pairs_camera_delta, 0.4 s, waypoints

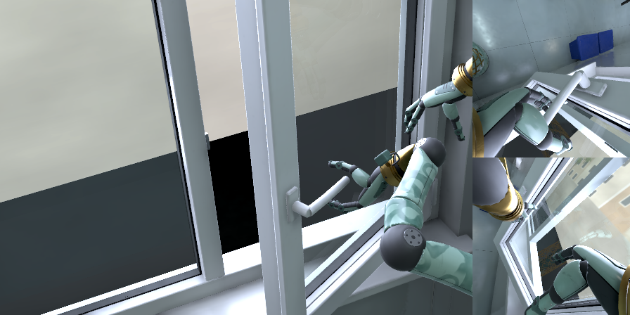R 385 -49 1438, 10 81 58, -91 -17 38, 81, tips 13 -10 103, 18 89 104, 3 90 105. L 183 49 1409, -81 -22 54, 4 -94 -33, 60, tips 13 -3 105, 18 -76 105, 3 -75 106. Camera 1944, -9 -81 -58

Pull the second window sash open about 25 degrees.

R: position x=-1 y=+0 z=+0 | L: position x=+33 y=+14 z=-29 rotation rx=+0.1 ry=+0.1 rz=-0.1 thumb thumb_x=+0 thumb_y=+0 thumb_z=+0 index index_x=+0 index_y=+0 index_z=+0 middle middle_x=+0 middle_y=+0 middle_z=+0
